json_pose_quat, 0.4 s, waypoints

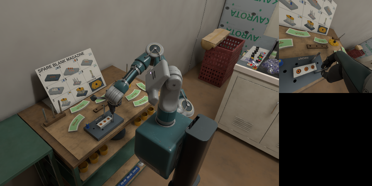R 425 -74 124, -1 -1 -100, 70 -72 0, 5, tips 15 35 124, 24 54 125, 6 56 124, -10 42 57, -22 41 52. Base. Camera -206 537 936, 47 -64 -61, -78 -62 5
{"arm": {"position": [0.425, -0.074, 0.124], "rotation": [0.002, 0.926, 0.377, -0.004], "gripper": 0.005, "thumb": [0.015, 0.035, 0.124], "index": [0.024, 0.054, 0.125], "middle": [0.006, 0.056, 0.124], "ring": [-0.010, 0.042, 0.057], "little": [-0.022, 0.041, 0.052]}, "base": [0.000, 0.000, 0.000]}

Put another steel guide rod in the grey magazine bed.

{"arm": {"position": [0.443, -0.104, 0.188], "rotation": [0.002, 0.924, 0.383, -0.003], "gripper": 0.019, "thumb": [0.015, 0.030, 0.124], "index": [0.024, 0.064, 0.125], "middle": [0.006, 0.064, 0.125], "ring": [-0.010, 0.041, 0.061], "little": [-0.021, 0.040, 0.055]}}
